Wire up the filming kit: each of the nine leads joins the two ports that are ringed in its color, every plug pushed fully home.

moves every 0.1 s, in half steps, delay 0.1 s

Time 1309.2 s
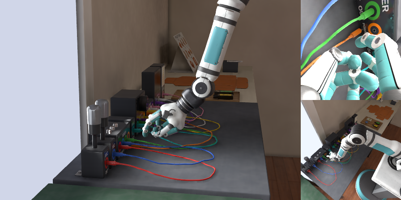C512 R503613645430571511492478597020t500511628i525492647m516521646r513491607l521508584e586474645

R504534489500492510500t500517473
R503530495t500517472
R502524502500498502500
R504520501t500516475
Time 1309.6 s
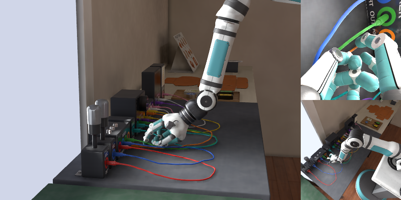C512 R503621643426566508489477597021t500512627i525492647m516521646r513491607l521508583e583483644

R513512504500498500500
R523502504498496500500
R529500505498496500500l496496518
R532500506500496500500t500516474l496493519
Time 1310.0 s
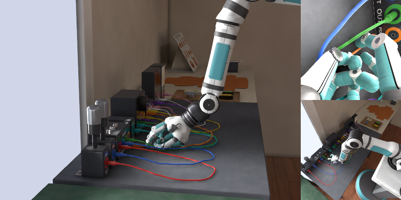C512 R507623643425566506487477596021t500512628i525492647m516521646r513491606l522508583e583483645

R532500506500494500500t500516473l497492519
R531500504500494500500l497490519
R529500505t500516476
R529500505500496500500l497490519
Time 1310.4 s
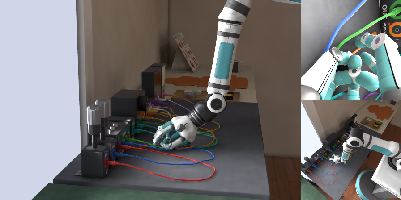C512 R512623644425566503484477596021t500512627i525492647m516521646r514490607l523507583e583482646

R532500506500494500500t500516475l496491519
R530498507l496492519
R519488505500498502500t500516474l495494519
R509478502t500516472l495496519
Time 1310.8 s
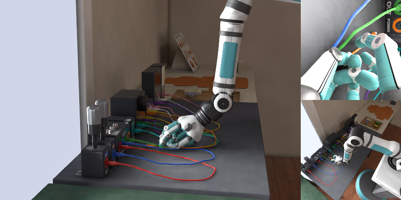C512 R517622645425566501481477595021t500512627i525492647m516521646r514490607l523506583e584480647

R498470502500500500500t500516473l496499516
R493468503499502496500t500516475l497500512
R485468507499502492500l497499511
R477468508500502490500l497499511
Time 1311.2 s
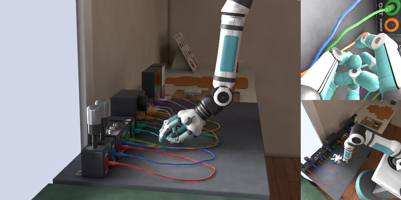C512 R516617645426568501481477596021t500512627i525492647m516521646r514490606l523507582e585476647

R473470509500504490500l497499511
R477476506500504490500t500516473
R487484505
R496494503500502498500
